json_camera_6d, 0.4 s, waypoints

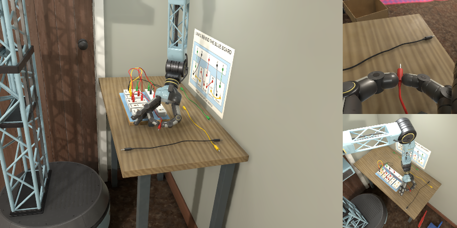R -46 48 1182, -25 92 -31, -97 -26 2, 4, tips 0 -14 157, 30 108 171, 0 13 160, -30 101 174. Camera 616, 8 -89 -44
{"arm": {"position": [-0.046, 0.048, 1.182], "rotation": [0.058, -0.307, -0.950, -0.966, -0.256, 0.024], "gripper": 0.004, "thumb": [0.000, -0.014, 0.157], "index": [0.030, 0.108, 0.171], "middle": [0.000, 0.013, 0.160], "ring": [-0.030, 0.101, 0.174]}}

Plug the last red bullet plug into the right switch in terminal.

{"arm": {"position": [-0.047, 0.061, 1.182], "rotation": [0.058, -0.308, -0.950, -0.966, -0.258, 0.025], "gripper": 0.000, "thumb": [0.000, -0.002, 0.149], "index": [0.030, 0.108, 0.170], "middle": [0.000, -0.011, 0.144], "ring": [-0.030, 0.100, 0.175]}}
